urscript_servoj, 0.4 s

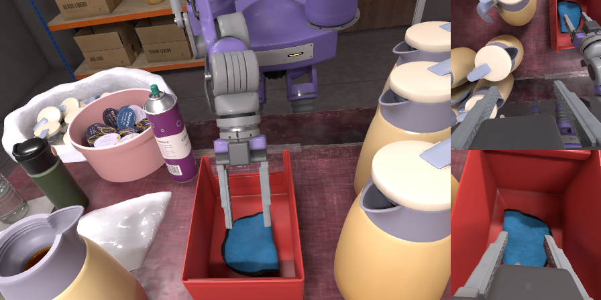R joints -12 38 130 -10 48 15, 628 -55 71, 57 2 -82, 3 -100 0, 52. L joints -5 18 72 -1 82 5, 508 131 384, 0 0 -100, 0 -100 0, 80. Torso joints 282. Camera 942 8 518, -73 -17 -66, -8 98 -16
servoj([-0.2135, 0.6600, 2.2706, -0.1725, 0.8343, 0.2531]) # right
rq_move(90) # right
servoj([-0.0888, 0.3194, 1.2603, -0.0125, 1.4310, 0.0893]) # left
rq_move(0) # left
set_torso([0.282])

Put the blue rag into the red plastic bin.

servoj([-0.2194, 0.5788, 2.2249, -0.1779, 0.8349, 0.2610]) # right
servoj([-0.0889, 0.3176, 1.2607, -0.0125, 1.4305, 0.0893]) # left
